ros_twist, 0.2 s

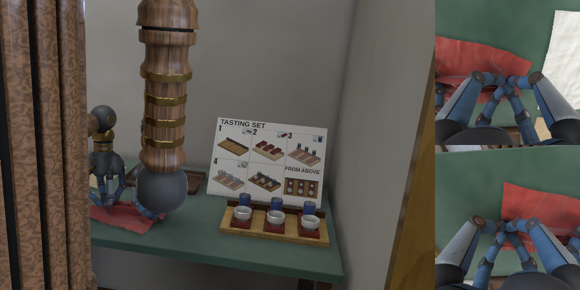R 473 -11 28, 0 0 -100, 61 79 0, 6, tips 0 -15 173, 10 -3 172, -1 11 172, -10 1 171. L 463 162 33, 0 0 -100, -79 61 0, 13, tips 0 15 176, 19 -1 174, 1 -17 172, 0 -3 177. Base. Camera -587 -576 617, 91 31 -28, 34 -94 6

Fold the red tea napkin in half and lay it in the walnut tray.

right_twist: {linear: {x: -0.004, y: 0.001, z: 0.032}, angular: {x: 0.00, y: 0.00, z: 0.00}}
right_gripper: {position: 0.000}
right_thumb: {thumb_x: 0.000, thumb_y: 0.000, thumb_z: 0.000}
right_index: {index_x: 0.000, index_y: 0.000, index_z: 0.000}
right_middle: {middle_x: 0.000, middle_y: 0.000, middle_z: 0.000}
right_ring: {ring_x: 0.000, ring_y: 0.000, ring_z: 0.000}
left_twist: {linear: {x: 0.001, y: 0.002, z: 0.029}, angular: {x: 0.00, y: 0.00, z: 0.00}}
left_gripper: {position: 0.000}
left_thumb: {thumb_x: 0.000, thumb_y: 0.000, thumb_z: 0.000}
left_index: {index_x: 0.000, index_y: 0.000, index_z: 0.000}
left_middle: {middle_x: 0.000, middle_y: 0.000, middle_z: 0.000}
left_ring: {ring_x: 0.000, ring_y: 0.000, ring_z: 0.000}
cmd_vel: {linear: {x: 0.000, y: 0.000}, angular: {z: 0.00}}
